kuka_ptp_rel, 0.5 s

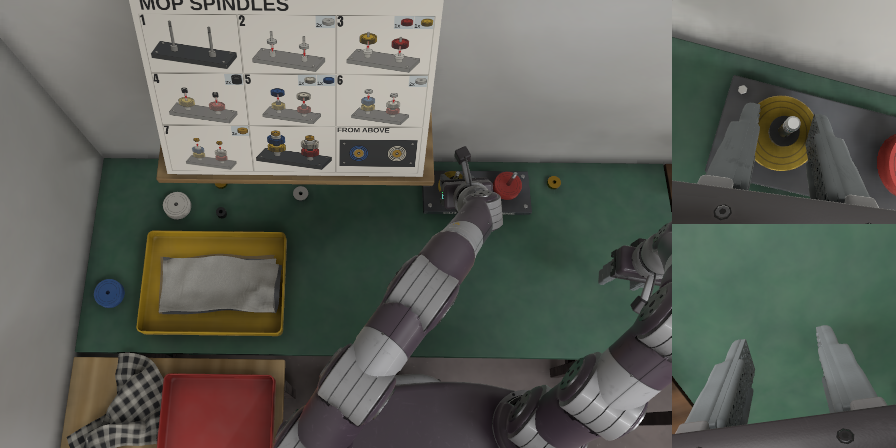R joints 42 19 4 117 0 40 -26, 318 -419 131, -1 0 -100, 26 96 0, 49. L joints -42 45 20 66 -53 30 -97, 569 -143 80, 61 0 -80, -1 -100 -1, 38. Torso joints 635. Base. Camera 79 144 1287, 32 -2 -95, -8 -100 -1

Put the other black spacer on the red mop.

L: PTP_REL {A1 -2.68, A2 -7.90, A3 5.76, A4 6.26, A5 -5.97, A6 -0.68, A7 9.01}
